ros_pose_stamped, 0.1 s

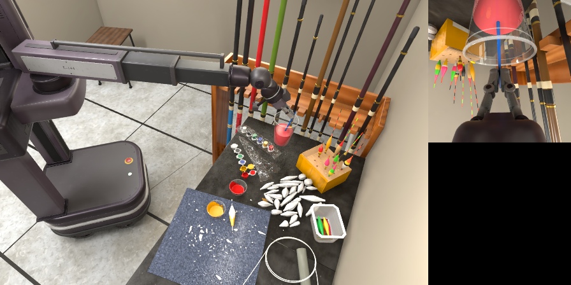R 900 -395 150, 61 -28 -74, 41 91 0, 2. Camera 428 -1068 841, 17 65 -74, 97 -26 -1
pose: {position: {x: 0.8996, y: -0.3954, z: 0.1495}, orientation: {x: 0.197, y: 0.913, z: -0.076, w: 0.350}}
gripper: {position: 0.0022}

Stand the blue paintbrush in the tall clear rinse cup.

pose: {position: {x: 0.8997, y: -0.3953, z: 0.1494}, orientation: {x: 0.197, y: 0.913, z: -0.075, w: 0.349}}
gripper: {position: 0.0222}
